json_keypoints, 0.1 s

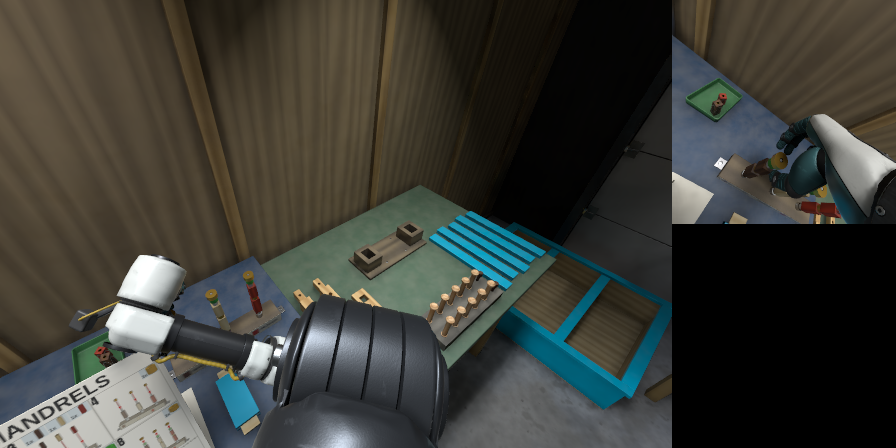R 426 -377 1004, 0 -1 -100, 78 -63 1, 31, tips 15 23 124, 23 70 125, 7 69 125, -10 41 60, -22 41 53. Base. Head -79 40. Camera 8 -87 1559, 15 -75 -64, -98 -20 0
{"arm": {"points": [426.2, -376.1, 1123.9, 406.6, -360.9, 1003.7, 446.2, -392.9, 1004.0], "thumb": [15.3, 23.2, 124.4], "index": [23.4, 69.6, 125.4], "middle": [6.5, 68.5, 125.0], "ring": [-10.1, 40.7, 59.8], "little": [-22.2, 41.2, 53.2]}, "base": [0.0, 0.0, 0.000], "head": [-1.370, 0.694]}

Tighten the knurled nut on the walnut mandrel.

{"arm": {"points": [425.6, -376.1, 1124.2, 402.2, -370.3, 1004.2, 449.7, -381.9, 1004.3], "thumb": [15.3, 25.5, 124.4], "index": [24.0, 69.2, 125.0], "middle": [6.5, 69.1, 124.9], "ring": [-10.2, 40.8, 61.8], "little": [-21.7, 40.6, 55.9]}, "base": [0.0, -0.1, 0.000], "head": [-1.368, 0.694]}
